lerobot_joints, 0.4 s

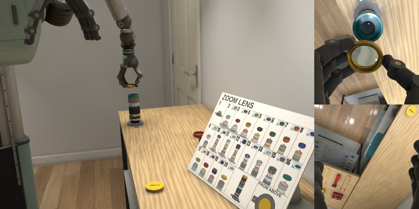R joints 135 -2 -116 81 -71 48 81, 517 46 1346, 0 0 -100, 0 100 0, 126, tips 0 -75 145, 23 74 147, 0 74 147, -23 74 147. L joints 36 138 -124 105 -11 22 -86, -113 655 1071, 0 -1 -100, 83 55 0, 48, tips 0 31 144, 23 -27 146, 0 -35 147, -23 -26 146. Torso joints 922. Base. Camera 1231 -270 1363, -75 61 -24, 64 77 -5
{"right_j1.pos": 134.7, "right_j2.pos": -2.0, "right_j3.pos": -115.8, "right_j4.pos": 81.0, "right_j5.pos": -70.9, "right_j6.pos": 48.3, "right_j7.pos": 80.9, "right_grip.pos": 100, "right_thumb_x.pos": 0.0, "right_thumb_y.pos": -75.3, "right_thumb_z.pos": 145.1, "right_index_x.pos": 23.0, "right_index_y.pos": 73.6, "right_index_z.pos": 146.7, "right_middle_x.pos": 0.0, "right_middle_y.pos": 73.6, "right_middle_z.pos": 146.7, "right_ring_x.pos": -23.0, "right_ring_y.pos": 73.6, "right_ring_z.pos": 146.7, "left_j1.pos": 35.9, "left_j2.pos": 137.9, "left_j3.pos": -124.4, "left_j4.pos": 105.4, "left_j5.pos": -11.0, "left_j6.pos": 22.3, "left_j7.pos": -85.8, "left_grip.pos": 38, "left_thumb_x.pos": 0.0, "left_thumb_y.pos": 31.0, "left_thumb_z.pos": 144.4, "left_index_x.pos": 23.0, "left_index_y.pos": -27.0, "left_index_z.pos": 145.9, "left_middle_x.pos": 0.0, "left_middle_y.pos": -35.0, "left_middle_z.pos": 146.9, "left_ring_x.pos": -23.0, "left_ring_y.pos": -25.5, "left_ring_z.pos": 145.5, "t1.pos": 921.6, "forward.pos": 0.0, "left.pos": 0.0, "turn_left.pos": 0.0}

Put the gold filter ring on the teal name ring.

{"right_j1.pos": 134.7, "right_j2.pos": -1.9, "right_j3.pos": -115.8, "right_j4.pos": 81.1, "right_j5.pos": -70.9, "right_j6.pos": 48.3, "right_j7.pos": 80.8, "right_grip.pos": 100, "right_thumb_x.pos": 0.0, "right_thumb_y.pos": -75.3, "right_thumb_z.pos": 145.1, "right_index_x.pos": 23.0, "right_index_y.pos": 73.6, "right_index_z.pos": 146.8, "right_middle_x.pos": 0.0, "right_middle_y.pos": 73.6, "right_middle_z.pos": 146.8, "right_ring_x.pos": -23.0, "right_ring_y.pos": 73.6, "right_ring_z.pos": 146.8, "left_j1.pos": 35.8, "left_j2.pos": 138.0, "left_j3.pos": -124.3, "left_j4.pos": 105.5, "left_j5.pos": -11.0, "left_j6.pos": 22.2, "left_j7.pos": -85.9, "left_grip.pos": 27, "left_thumb_x.pos": 0.0, "left_thumb_y.pos": 17.1, "left_thumb_z.pos": 141.3, "left_index_x.pos": 23.0, "left_index_y.pos": -21.3, "left_index_z.pos": 144.8, "left_middle_x.pos": 0.0, "left_middle_y.pos": -19.0, "left_middle_z.pos": 143.9, "left_ring_x.pos": -23.0, "left_ring_y.pos": -22.3, "left_ring_z.pos": 144.8, "t1.pos": 921.7, "forward.pos": 0.1, "left.pos": 0.1, "turn_left.pos": 0.0}
